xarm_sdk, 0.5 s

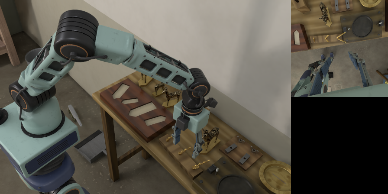R 322 -407 235, 0 0 -100, -1 -100 0, 72. Base. Camera -243 -759 1081, 52 50 -69, 69 -72 0
arm.set_servo_cartesian([322.3, -406.7, 235.3, -179.9, 0.2, -0.8])
arm.set_gripper_position(441)
base.move(0.0, 0.0, 0.0)

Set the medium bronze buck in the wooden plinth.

arm.set_servo_cartesian([456.3, -393.6, 194.8, -180.0, 0.3, -1.6])
arm.set_gripper_position(340)
base.move(-0.2, 0.2, 0.0)
